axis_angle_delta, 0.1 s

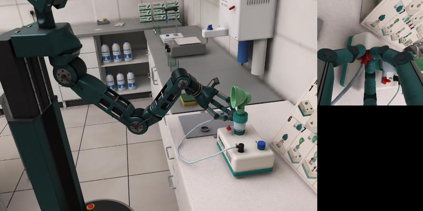R 712 -36 122, 82 -30 -49, -3 -88 48, 10, tips 0 -17 152, 6 4 151, -14 8 151. Base. Camera 575 -1030 682, -13 88 -46, 99 11 -7

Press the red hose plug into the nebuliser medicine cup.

position: -3.0 -4.5 2.1; rotation: 0.03 -0.27 0.96 9.9; gripper: 0.0; thumb: 0.0 1.4 -0.7; index: -1.7 -1.0 -1.2; middle: 1.9 -1.1 -1.1
base: 0.0 0.0 0.0
